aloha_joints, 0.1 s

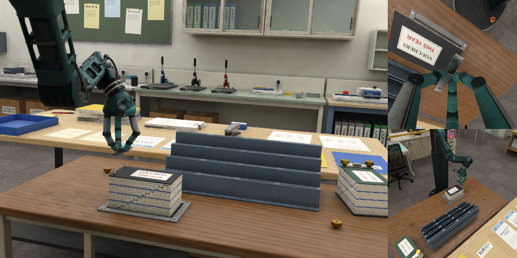R joints -48 23 83 -42 -110 -92, 407 264 177, 0 0 -100, -60 80 0, 10, tips 0 -23 153, 7 4 152, -7 4 152. Torso joints 793. Base. Camera -132 -764 461, 61 77 -19, 79 -61 4
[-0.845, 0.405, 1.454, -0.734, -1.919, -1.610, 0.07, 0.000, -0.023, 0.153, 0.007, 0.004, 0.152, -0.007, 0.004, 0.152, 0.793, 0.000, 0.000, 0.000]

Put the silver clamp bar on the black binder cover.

[-0.847, 0.400, 1.443, -0.730, -1.908, -1.597, 0.00, 0.000, -0.010, 0.147, 0.003, -0.003, 0.149, -0.002, -0.005, 0.147, 0.793, 0.000, 0.000, 0.000]
